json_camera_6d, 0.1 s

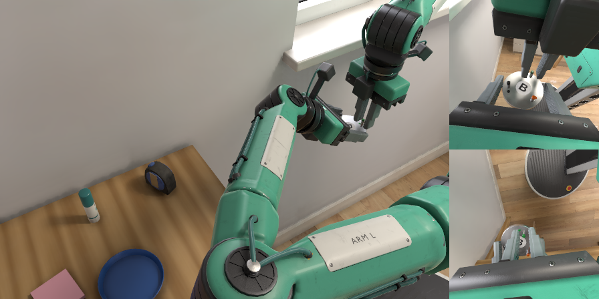R 291 -64 874, -1 69 72, 53 61 -58, 17. L 260 -53 881, 77 8 63, 44 65 -62, 74. Camera 1645, 0 -69 -73
{"right": {"position": [0.291, -0.064, 0.874], "rotation": [0.845, -0.384, 0.373, 0.535, 0.614, -0.581], "gripper": 0.017}, "left": {"position": [0.260, -0.053, 0.881], "rotation": [0.459, -0.759, -0.462, 0.445, 0.646, -0.620], "gripper": 0.074}}

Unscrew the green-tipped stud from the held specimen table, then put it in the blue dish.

{"right": {"position": [0.291, -0.064, 0.874], "rotation": [0.993, -0.083, 0.086, 0.119, 0.720, -0.684], "gripper": 0.017}, "left": {"position": [0.259, -0.054, 0.881], "rotation": [0.458, -0.759, -0.463, 0.445, 0.647, -0.620], "gripper": 0.064}}
